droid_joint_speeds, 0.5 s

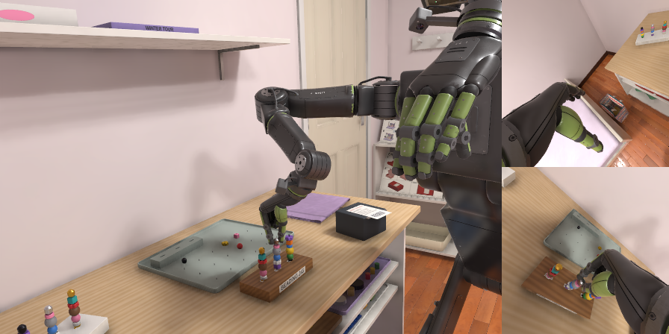R joints 93 42 -118 118 -119 99 -29, 414 -256 115, 0 0 -100, 33 -94 0, 0, tips 5 39 125, 25 54 127, 7 44 71, -10 41 63, -21 41 57. L joints 80 42 -41 105 60 -109 43, 509 228 403, 0 0 -100, -100 0 0, 96, tips 15 12 123, 21 -106 124, 4 -106 125, -13 -107 122, -28 -104 102. Torso joints 448. Base. Camera 934 502 511, -51 -83 -22, -84 53 -7

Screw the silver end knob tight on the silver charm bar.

[0.00, 0.00, 0.00, 0.00, 0.00, 0.00, 0.00, 1.00, 0.009, -0.003, -0.001, -0.005, 0.004, 0.000, 0.000, 0.000, 0.000, 0.000, 0.000, 0.000, 0.000, 0.000, 0.000, 0.00, 0.00, 0.00, 0.00, 0.00, 0.00, 0.00, 0.00, 0.000, 0.000, 0.000, 0.000, 0.000, 0.000, 0.000, 0.000, 0.000, 0.000, 0.000, 0.000, 0.000, 0.000, 0.000, 0.000, 0.000, 0.000, 0.000]
